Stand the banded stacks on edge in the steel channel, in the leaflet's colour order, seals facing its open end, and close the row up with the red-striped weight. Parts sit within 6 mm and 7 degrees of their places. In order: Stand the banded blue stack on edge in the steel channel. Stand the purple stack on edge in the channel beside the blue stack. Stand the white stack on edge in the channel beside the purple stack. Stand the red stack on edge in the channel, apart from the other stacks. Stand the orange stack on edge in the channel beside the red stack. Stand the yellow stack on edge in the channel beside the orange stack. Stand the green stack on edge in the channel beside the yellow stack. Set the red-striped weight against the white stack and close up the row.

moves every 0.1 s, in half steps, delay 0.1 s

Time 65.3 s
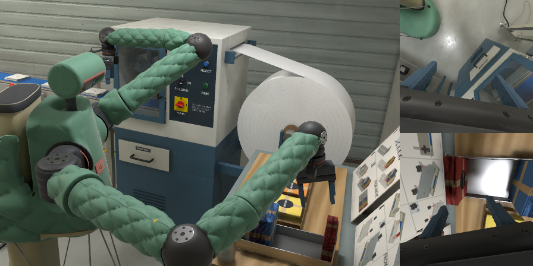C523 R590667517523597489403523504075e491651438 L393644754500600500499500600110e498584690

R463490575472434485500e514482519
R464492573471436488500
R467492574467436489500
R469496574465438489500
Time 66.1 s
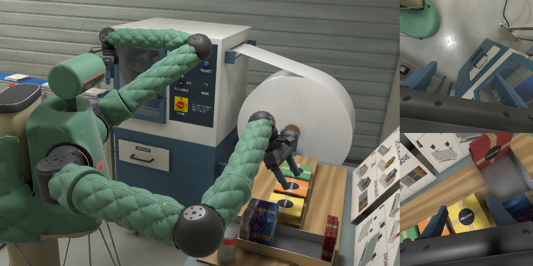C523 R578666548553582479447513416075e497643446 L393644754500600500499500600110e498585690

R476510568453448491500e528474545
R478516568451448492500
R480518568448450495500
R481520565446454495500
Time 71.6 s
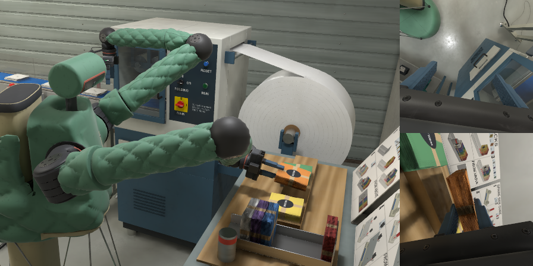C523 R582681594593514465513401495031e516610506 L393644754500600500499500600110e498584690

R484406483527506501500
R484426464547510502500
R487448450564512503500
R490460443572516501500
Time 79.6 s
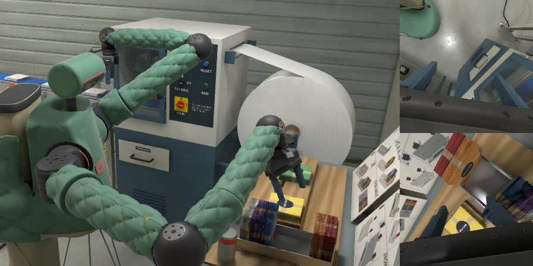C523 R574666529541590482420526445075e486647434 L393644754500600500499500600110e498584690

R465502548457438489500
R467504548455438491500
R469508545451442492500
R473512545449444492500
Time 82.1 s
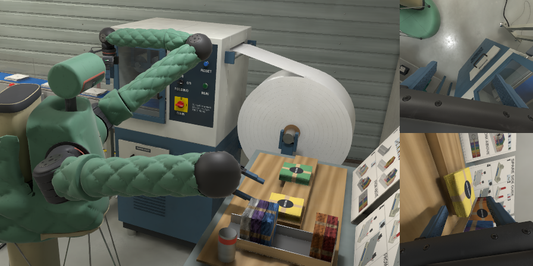C523 R557689567590529467528404490075e507620471 L393644754500600500499500600110e498584690

R541528481491500477500
R541520481494500483500
R539510484498500490500
R532502485
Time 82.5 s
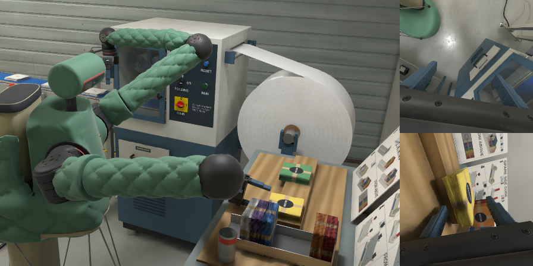C523 R566694563593515465514401495075e510623473 L393644754500600500499500600110e498584690

R524500489500500500460
R511496494500500500460
R504494497500500500460
R498496498500500500460
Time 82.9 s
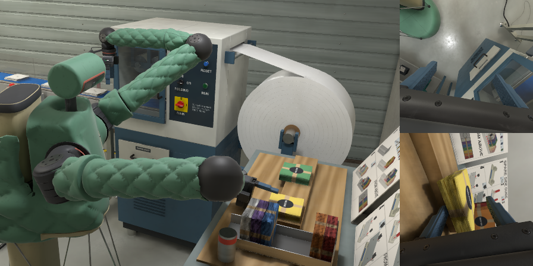C523 R571695562593514465513401495067e509623472 L393644754500600500499500600110e498584690

hold
hold
hold
hold
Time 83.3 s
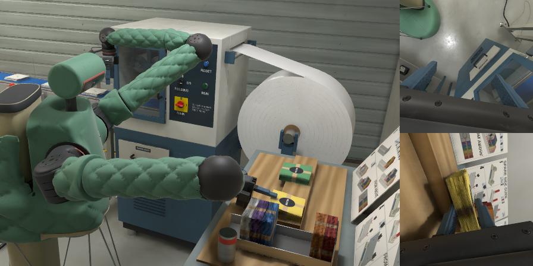C523 R571695562593514465513401495035e509623472 L393644754500600500499500600110e498584690

hold
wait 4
R499498494
hold
hold
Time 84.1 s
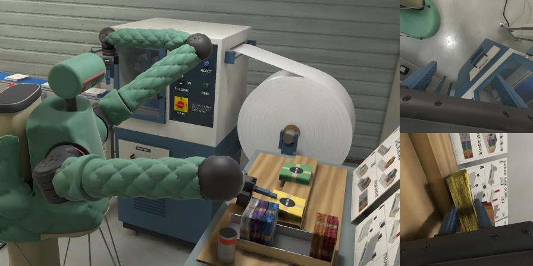C523 R571695561593514465513401495031e509623472 L393644754500600500499500600110e498584690

hold
R496484499
R494466499
R490436500
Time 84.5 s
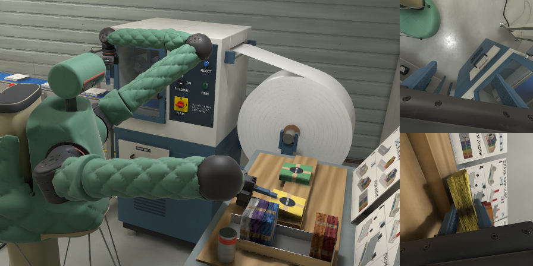C523 R570692561593514465513401495031e508621471 L393644754500600500499500600110e498584690

R488414501
R486400503502500500500
R486398501506502499500
R486406491527506501500
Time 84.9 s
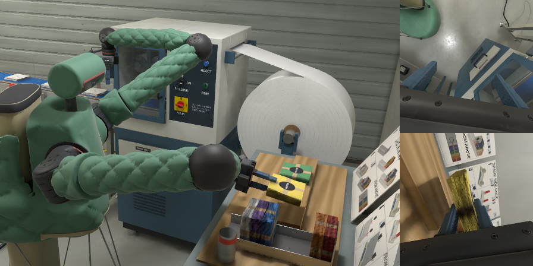C523 R568676562593515465513401494031e504614469 L393644754500600500499500600110e498584690

R488424480547508502500
R490446471562512501500
R491462469568516502500
R492472471572518503500
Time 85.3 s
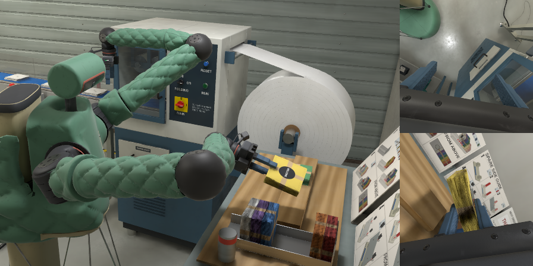C523 R566661558590528466512410459031e497614458 L393644754500600500499500600110e498584690

R492472471570520504500e479546447
R493472469570524504500e477540450
R493472469569526506500
R495476468569530506500
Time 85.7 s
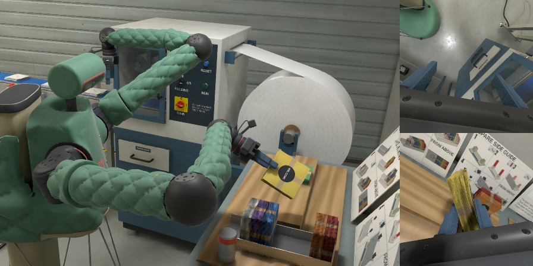C523 R565656552584546472504443418031e491622446 L393644754500600500499500600110e498585690

R497478468565532507500
R499478467565536509500
R499480467562538512500
R501480467560542512500
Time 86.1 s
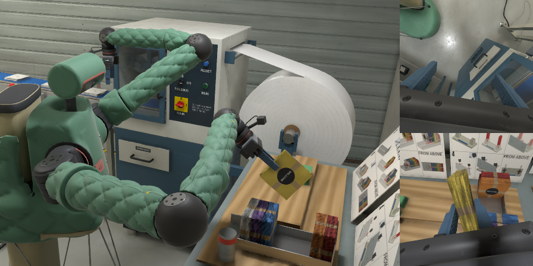C523 R564652546575563479483487402031e487630438 L393644754500600500499500600110e498584690

R503482467558544512500e488522480
R505484464556546515500
R507486464552548516500
R509490465551550518500
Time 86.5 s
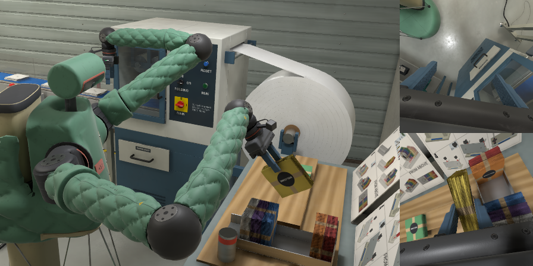C523 R565649538562577486452524416031e483635434 L393644754500600500499500600110e498584690

R511490463549554518500
R512492461547556519500
R515492462543556520500e499514496
R516494462539558522500e502510500
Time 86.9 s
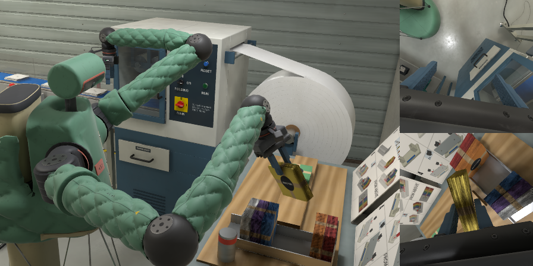C523 R568648529546589495418540458031e481640431 L393644754500600500499500600110e498584690

R518494459538560525500e505510503
R523496454536560525500e502514500
R530496449532560524500
R536498439530562526500
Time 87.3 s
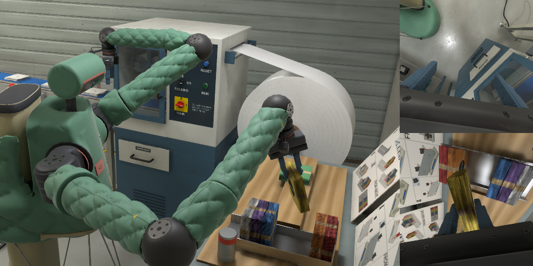C523 R572648521531595502405531502031e481641430 L393644754500600500499500600110e498584690

R538506439526558525500
R527538455516540517500
R510572481506518507500
R501584496e491536488
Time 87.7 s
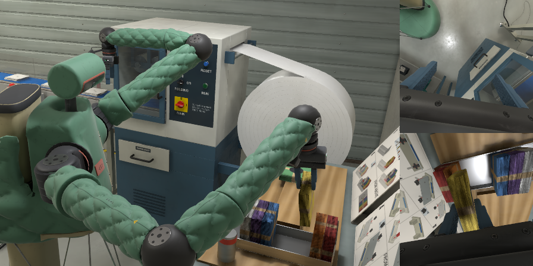C523 R579656510518598509409513539031e480647428 L393644754500600500499500600110e498584690

R498578500
R496554503
R496534503
R498514500
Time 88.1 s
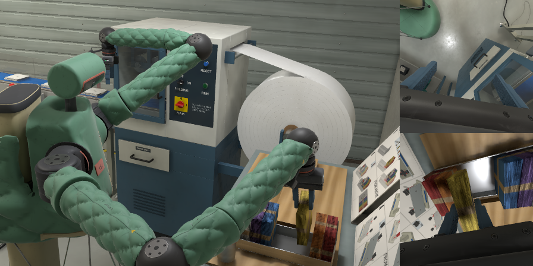C523 R579668510518598509409513539031e478651426 L393644754500600500499500600110e498584690

hold
hold
hold
R496494503502500500500
R496496503
